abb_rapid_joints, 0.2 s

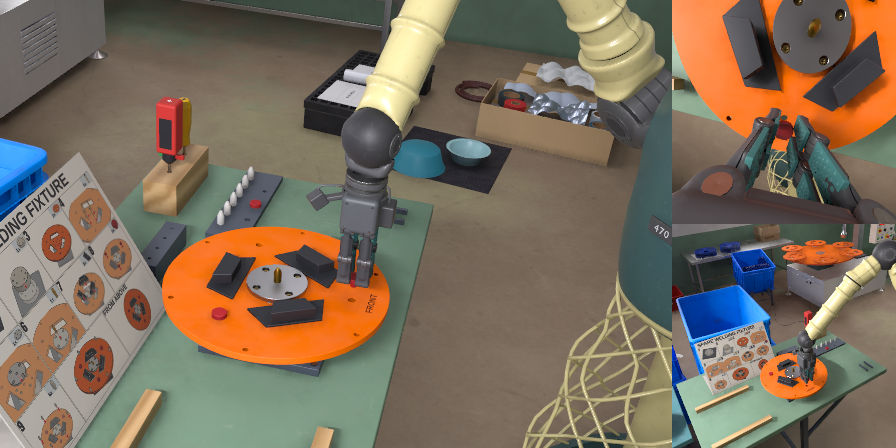R joints 145 11 16 112 -29 -40 71, 689 -159 148, 0 -1 -100, -64 -76 0, 20. Torso joints 579. Base. Camera 1308 813 911, -44 -74 -51, -88 46 9
MoveAbsJ [145.1,11.0,16.2,111.5,-29.3,-40.1,70.8], vmax, fine, tool0;
g_MoveTo 20.2;
Set_torso [578.6];
Set_base [0.0,0.0,0.0];

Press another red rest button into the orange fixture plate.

MoveAbsJ [143.9,10.5,15.8,111.8,-29.4,-38.1,71.0], vmax, fine, tool0;
g_MoveTo 0.3;
